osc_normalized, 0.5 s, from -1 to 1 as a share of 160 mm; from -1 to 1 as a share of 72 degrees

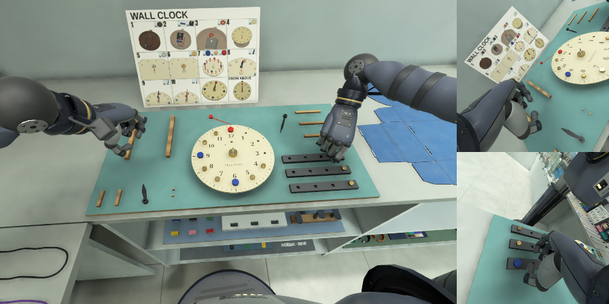R 431 -345 44, 0 1 -100, -88 48 1, 13, tips 18 27 106, 17 67 108, 6 44 74, -10 40 64, -22 40 58. L 455 167 140, 0 0 -100, -88 48 0, 11, tips 17 -29 107, 18 -65 108, 7 -44 74, -10 -41 66, -21 -39 60. Camera 123 -10 519, 59 -8 -80, -13 -99 0

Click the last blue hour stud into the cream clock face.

[0.014, -0.129, -0.125, -0.004, -0.001, -0.019, 0.72, 0.000, 0.000, 0.000, 0.000, 0.000, 0.000, 0.000, 0.000, 0.000, 0.000, 0.000, 0.006, 0.004, 0.000, 0.007, 0.000, 0.000, 0.000, 0.000, 0.000, 0.000, 0.77, 0.000, 0.000, 0.000, 0.000, 0.000, 0.000, 0.000, 0.000, 0.000, 0.000, 0.000, 0.000, 0.000, 0.000, 0.000]
